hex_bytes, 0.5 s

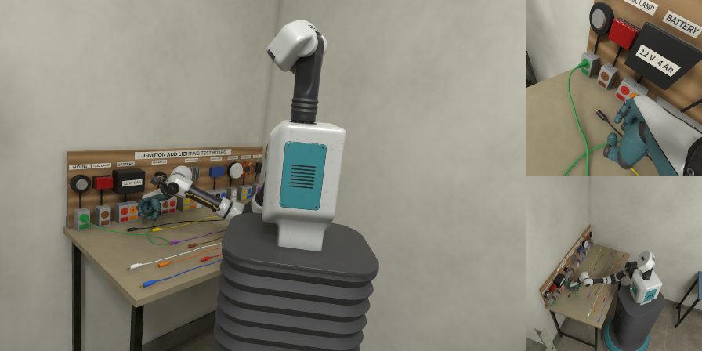R -390 506 1215, -13 97 -21, -85 0 52, 10, tips 18 30 107, 18 65 107, 7 44 74, -10 40 66, -21 39 59. Base. Camera 555, 3 22 97, 99 -12 0

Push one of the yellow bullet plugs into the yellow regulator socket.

63A72B8A36F2A06AFBE71800800800800800800800800800800800800800800800800800800
